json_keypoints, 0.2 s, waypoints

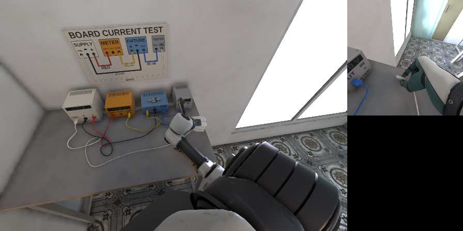R 363 -470 46, 44 -27 -85, -52 -85 0, 0, tips 15 36 124, 16 55 126, 6 44 66, -10 41 58, -22 41 53. Base. Head -40 49. Camera 51 -55 685, 50 -42 -75, -64 -77 0
{"arm": {"points": [310.2, -437.1, 148.7, 368.6, -461.3, 46.2, 358.2, -478.4, 46.3], "thumb": [15.3, 35.7, 124.1], "index": [16.3, 54.7, 125.6], "middle": [6.2, 44.0, 65.9], "ring": [-9.8, 41.4, 58.3], "little": [-21.5, 40.6, 53.1]}, "base": [0.0, 0.0, 0.000], "head": [-0.699, 0.848]}

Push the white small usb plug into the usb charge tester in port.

{"arm": {"points": [310.6, -435.6, 149.6, 369.1, -459.8, 47.1, 358.5, -477.1, 47.1], "thumb": [15.6, 41.4, 122.6], "index": [17.3, 48.4, 123.9], "middle": [6.2, 43.9, 65.7], "ring": [-9.9, 40.8, 58.8], "little": [-21.2, 40.6, 53.0]}, "base": [-1.1, -2.7, -0.004]}
